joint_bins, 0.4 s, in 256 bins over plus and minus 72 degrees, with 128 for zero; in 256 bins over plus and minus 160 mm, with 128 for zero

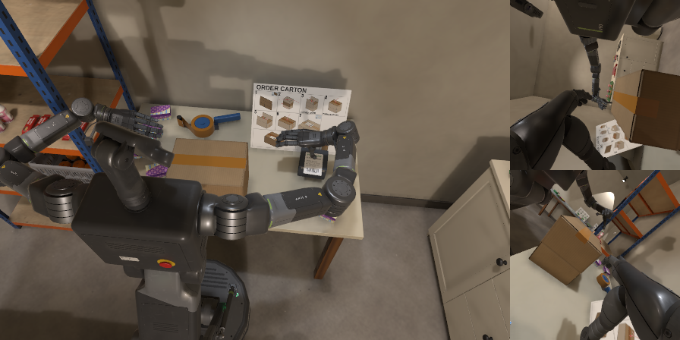R joints 57 65 -60 59 -40 91 75, 449 -403 1001, 10 42 -90, -3 91 42, 96, tips 15 -36 106, 21 130 107, 4 131 108, -12 131 104, -30 124 85. L joints 61 68 -60 115 -34 52 69, 388 124 1138, 41 -65 -64, 55 73 -40, 96, tips 15 23 117, 21 -116 118, 4 -117 119, -12 -117 115, -28 -114 95. Torso joints 374. Base. Camera -377 -329 2047, 57 6 -82, 10 -99 0

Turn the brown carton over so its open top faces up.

129 125 127 122 127 131 127 255 128 128 128 128 128 128 128 128 128 128 128 128 128 128 128 129 125 127 125 127 129 129 255 128 128 128 128 128 128 128 128 128 128 128 128 128 128 128 128 57 158 131
